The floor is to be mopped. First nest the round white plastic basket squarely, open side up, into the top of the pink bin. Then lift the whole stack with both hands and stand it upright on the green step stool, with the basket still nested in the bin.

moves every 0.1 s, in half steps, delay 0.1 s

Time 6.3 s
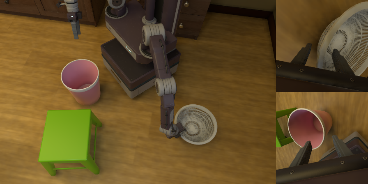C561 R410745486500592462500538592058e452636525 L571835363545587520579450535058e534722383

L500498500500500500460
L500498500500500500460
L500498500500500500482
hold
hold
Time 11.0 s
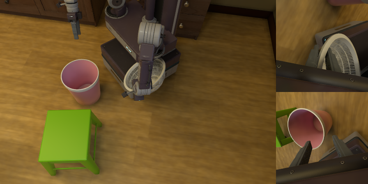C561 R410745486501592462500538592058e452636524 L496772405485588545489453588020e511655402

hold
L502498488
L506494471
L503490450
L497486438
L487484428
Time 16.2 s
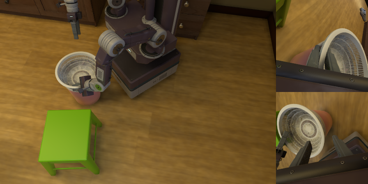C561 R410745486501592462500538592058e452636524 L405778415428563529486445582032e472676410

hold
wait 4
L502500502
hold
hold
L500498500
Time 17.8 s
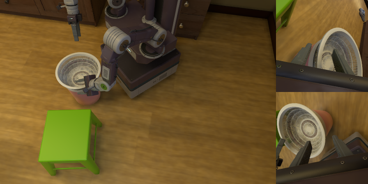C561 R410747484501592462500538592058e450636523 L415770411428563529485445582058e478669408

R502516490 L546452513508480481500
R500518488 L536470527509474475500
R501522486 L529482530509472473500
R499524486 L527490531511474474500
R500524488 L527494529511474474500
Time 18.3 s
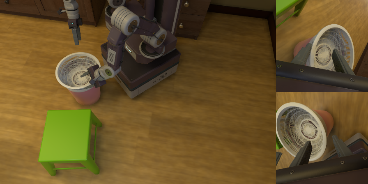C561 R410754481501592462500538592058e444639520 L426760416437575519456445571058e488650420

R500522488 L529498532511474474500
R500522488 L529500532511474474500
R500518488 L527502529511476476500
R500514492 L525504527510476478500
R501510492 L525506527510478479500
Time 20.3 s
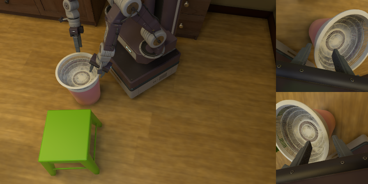C561 R410762476500592462500538592058e436643514 L440763430465593514413463533058e490643435

R500498500
hold
R500506500 L502506502
R500522500 L501516504502500500500
R500536498 L501528504
R501544494 L499534504
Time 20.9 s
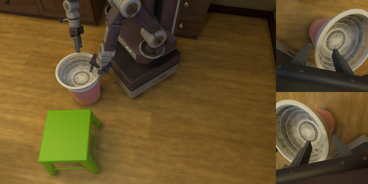C561 R410764476501592462500538592058e435644514 L440764431465593514413462533058e489644434

R500548490 L497540506
R501550486 L491544506
R499552482 L484552509
R500554478 L480560510
R500552478 L478560510498502502500
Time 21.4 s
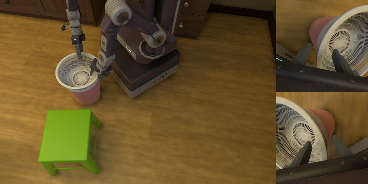C561 R410778473501592462500538592058e425653507 L438776432465593515413462533058e479652431

R499544482 L480554508
R500530488 L485538505
L493516503
R500500498
hold
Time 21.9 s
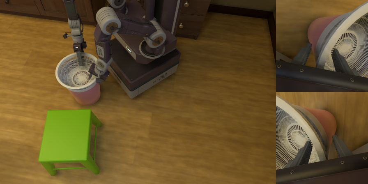C561 R410788469501592462500538592058e419662500 L434788434465593514414462534058e469662429

R500498500500500502460 L500498500500500500460
R500498500500500502460 L500500500500500500460
R500498500500500500460 L500500500500500500460
R500500500500500500460 L500498500500500500460
R500498500500500500474 L500498500500500500480
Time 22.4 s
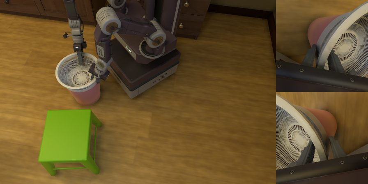C561 R410788469500592462500538592026e419662500 L434788434465593514414463534020e469662429

hold
hold
hold
R502498498 L499496504500504502500
hold
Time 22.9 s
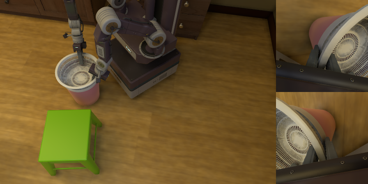C561 R409788469500593462502538593018e420662500 L434788434466593514413463532018e469662429

hold
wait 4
L498498502
hold
hold
hold
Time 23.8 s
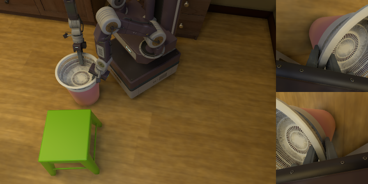C561 R409788469500593462502538593018e420662500 L434788434466593514413463532018e469662429

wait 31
R502494498 L500494502
R502488498 L500488502
R502482498 L500482502
R502478498 L498476502
R502480498 L498478502
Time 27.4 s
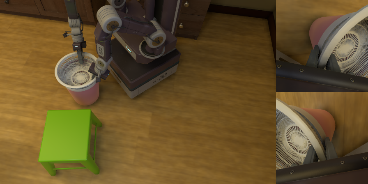C561 R409786469500593462502538593018e421660501 L434786434466593514413463532018e470661430

hold
hold
hold
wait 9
R502492498 L498492502
R502482498e498484500 L498480502e500484498
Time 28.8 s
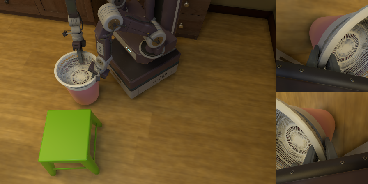C561 R410784469500593462502538593018e422659502 L434784434466593514413463532018e471659430

R502468498e496470499 L500466502e498470498
R502454498e498458500 L498452502e500456498
R502444498e506448503 L498444502e506450501
R500444498e505448505 L498442502e506448501
R502448498e502452502 L498448502e504452501
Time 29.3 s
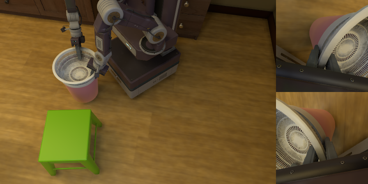C561 R410773469500593462502538593018e423650502 L434774434466593514413463532018e472650431

R502454498e500456502 L498452502e500456498
R502456498e498458500 L498456502e500458498
R502456498e498460500 L500454502e500458498
R502454498e500456502 L500452502e500456498
R500454498e498458500 L498454502e500458498
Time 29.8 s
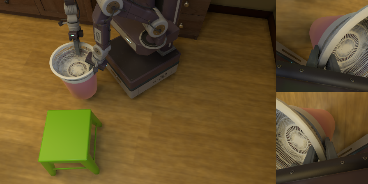C561 R410761469500593462502538593018e423636502 L434761434466593514413463532018e472636431

R500458498e498460500 L498458502e498460498
R502466498e493468497 L498466502e495466495
R502478498e493480497 L500478502e493480495
hold
hold
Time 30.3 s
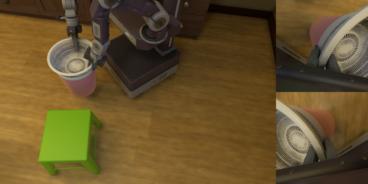C561 R409754469500593462502538593018e422629502 L434754434466593514413463531018e471629430

hold
hold
hold
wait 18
R503484496 L498482500
R503470493 L499468496
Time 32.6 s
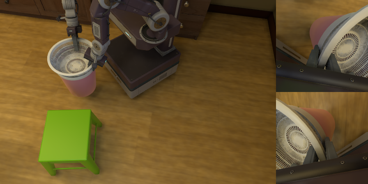C561 R409754469500593462502538593018e422628502 L434754434466593514413463532018e472629430

R502460488 L500458492
R501456482500492502500 L500454488500504502500
R502452478 L501452486500502502500
R500452476498492502500 L501450482499502504500
R501452472498490502500 L500450480499500504500
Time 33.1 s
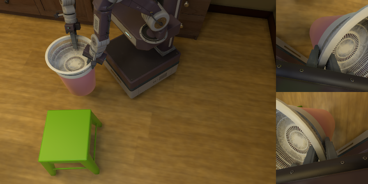C561 R410744465501593462501538593018e430621504 L434744430466593514412463530018e480621431

R500452469500490502500 L500452478500500502500
R498450465499488504500 L501450474500498502500
R498450459498488502500 L502448468500498502500
R497444449498486502500 L503442460498496502500
R495438438498484502500 L505438454500494502500
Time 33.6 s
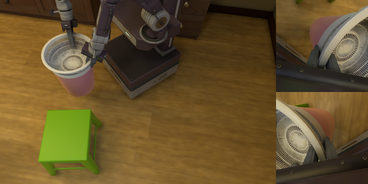C561 R409733458502593462497538593018e436617504 L435734424465593512411463527018e488616432

R493430429497480504500 L504430446498490502500
R490426421497480504500 L504426438498490502500
R488426414497480504500 L501426431495490503500
R486432410495480503500 L497432426495488503500
R483444403493480505500 L494440422491490504500
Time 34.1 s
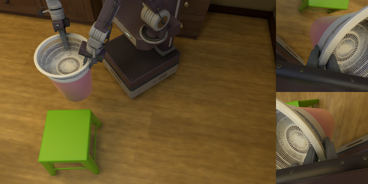C561 R407716439507593463486538592018e440616501 L437717409464593508409463516018e498610433

R485454397488482508500 L493450415489490506500
R486466392486484510500 L495462407486492508500
R486476388484484511500 L496472404484494509500
R489486386482486511500 L496482400482494509500
R493492387482486511500 L498488400482496509500
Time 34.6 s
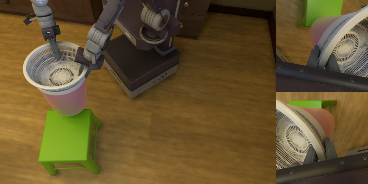C561 R403706413508590457473543586018e436626489 L436706386459591496409459508018e501611429

R497500398484488511500 L501498407482496509500
R500510411486490510500 L503508419484498507500
R503518431488492508500 L505516438489500504500
R505522450 L505520454491502502500
R503514474 L502514476
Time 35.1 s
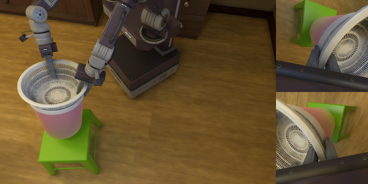C561 R402709388505585448465550579018e434642476 L437708364454587484411455507018e499615420

hold
hold
hold
R502496500
R502506500 L500506502
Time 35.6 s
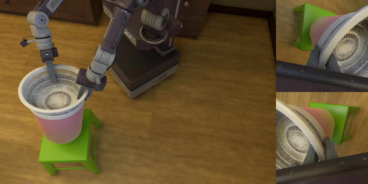C561 R402711385505585447464551578018e433646474 L437710361453587483412454507018e499617418

R502524500 L500524502
R502534500 L500534502
R502530500 L502530502
R502518502 L501518504
R502506502
